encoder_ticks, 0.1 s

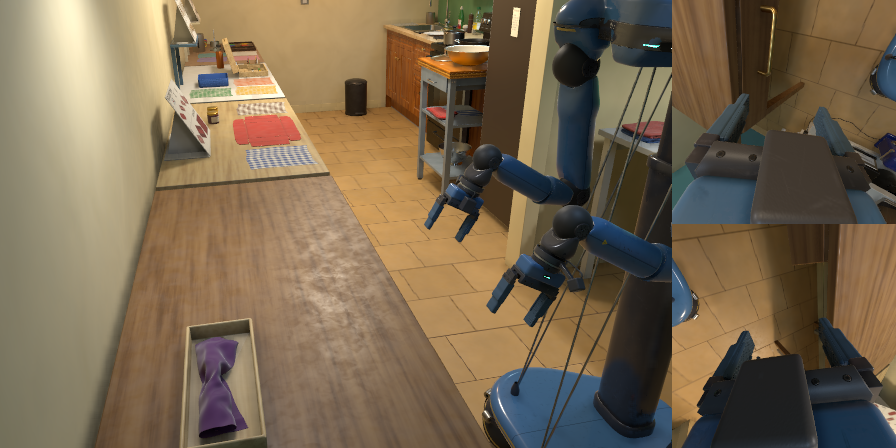R joints -6 -15 136 -3 -94 -84, 418 -191 871, 47 0 -88, 88 -1 47, 94. L joints -3 -15 135 -1 -91 -87, 419 201 860, 47 -1 -88, -88 0 -47, 94. Torso joints 630. Base. Camera 973 1109 1540, -17 -89 -42, -98 20 -2
1976,1881,3597,2011,984,1089,94,2013,1873,3580,2037,1011,1056,94,630,0,0,2048

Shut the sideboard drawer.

done
